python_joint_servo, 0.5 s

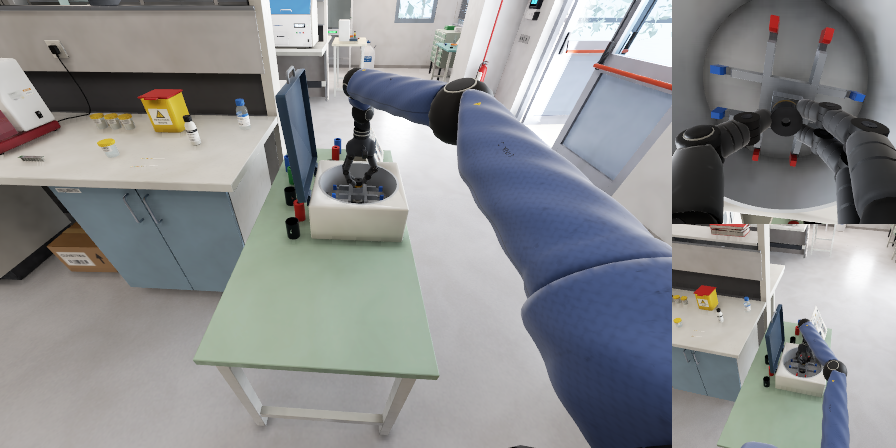R joints 97 17 -111 37 -84 19 28, 1046 -290 174, 0 0 -100, 13 99 0, 24, tips 0 -24 176, 15 23 178, -15 22 178. Torso joints 630. Base. Head -11 40. Camera 143 -21 735, 75 -14 -65, -19 -98 0
arm.servo_j([1.690, 0.288, -1.934, 0.653, -1.460, 0.325, 0.493])
arm.gripper.move(0.024)
arm.move_thumb(0.000, -0.024, 0.176)
arm.move_index(0.015, 0.023, 0.178)
arm.move_middle(-0.015, 0.022, 0.178)
torso.move(0.630)
base.move(0.000, 0.000, 0.000)
head.move(-0.192, 0.698)

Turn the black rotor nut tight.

arm.servo_j([1.702, 0.289, -1.984, 0.678, -1.432, 0.366, 1.370])
arm.gripper.move(0.009)
arm.move_thumb(0.000, 0.000, 0.167)
arm.move_index(0.015, 0.005, 0.172)
arm.move_middle(-0.015, 0.004, 0.171)
torso.move(0.634)
head.move(-0.190, 0.698)
